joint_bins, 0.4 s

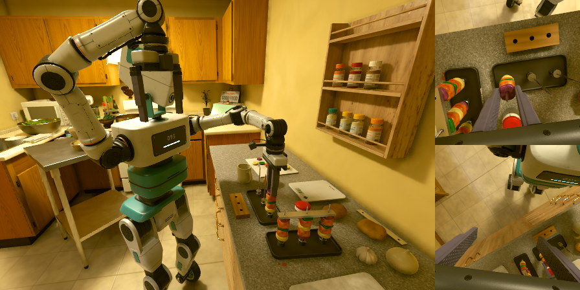R joints 169 24 -128 75 -26 115 -139, 324 -185 1383, 0 0 -100, 0 100 0, 128. L joints 106 11 -104 55 -72 90 -99, 586 99 1046, 1 0 -100, -63 77 0, 32. Torso joints 392. Base. Camera 779 -590 1487, -51 79 -33, 84 54 -2

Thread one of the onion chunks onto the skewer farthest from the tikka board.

128 128 128 128 128 128 128 255 127 128 128 128 128 127 128 87 128 128 128 128
